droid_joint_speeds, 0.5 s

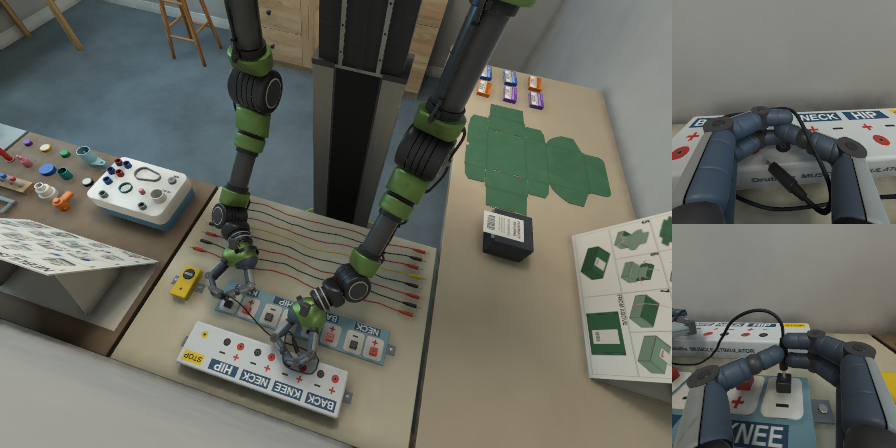R joints 8 -7 53 117 -63 -54, 503 -160 69, 100 8 1, 8 -99 7, 0, tips 0 -9 126, 12 8 130, -12 8 131. L joints -17 5 46 133 -40 -55, 596 36 70, 99 -9 -11, -10 -99 -9, 0, tips 0 -1 126, 12 0 130, -12 -2 130. Torso joints 773. Base. Camera 664 124 810, -52 -10 -85, -28 96 6

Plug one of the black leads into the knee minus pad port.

[-0.01, 0.10, -0.20, 0.06, -0.06, -0.10, 1.00, 0.000, 0.000, 0.000, 0.000, 0.000, 0.000, 0.000, 0.000, 0.000, 0.00, 0.00, 0.00, 0.00, 0.00, 0.00, 1.00, 0.000, 0.000, 0.000, 0.000, 0.000, 0.000, 0.000, 0.000, 0.000, 0.000, 0.000, 0.000, 0.000]
